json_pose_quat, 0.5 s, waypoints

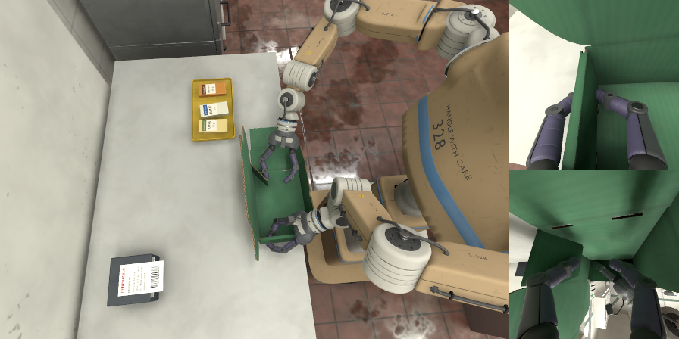R 456 -83 49, 21 75 -62, -96 28 1, 45, tips 0 -31 146, 0 31 147. L 494 105 23, 76 17 -63, 10 -98 -15, 2, tips 0 9 142, 0 -10 145. Base. Camera 554 218 867, -4 -38 -93, -100 8 1
{"right": {"position": [0.456, -0.083, 0.049], "rotation": [0.346, -0.540, 0.720, 0.264], "gripper": 0.045, "thumb": [0.000, -0.031, 0.146], "index": [0.000, 0.031, 0.147]}, "left": {"position": [0.494, 0.105, 0.023], "rotation": [0.089, -0.902, -0.011, -0.423], "gripper": 0.002, "thumb": [0.000, 0.009, 0.142], "index": [0.000, -0.010, 0.145]}, "base": [0.000, 0.000, 0.000]}

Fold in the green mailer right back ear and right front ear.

{"right": {"position": [0.452, -0.086, 0.050], "rotation": [0.345, -0.548, 0.713, 0.268], "gripper": 0.046, "thumb": [0.000, -0.031, 0.147], "index": [0.000, 0.031, 0.146]}, "left": {"position": [0.492, 0.104, 0.015], "rotation": [0.086, -0.902, -0.013, -0.423], "gripper": 0.000, "thumb": [0.000, -0.012, 0.130], "index": [0.000, 0.029, 0.118]}}
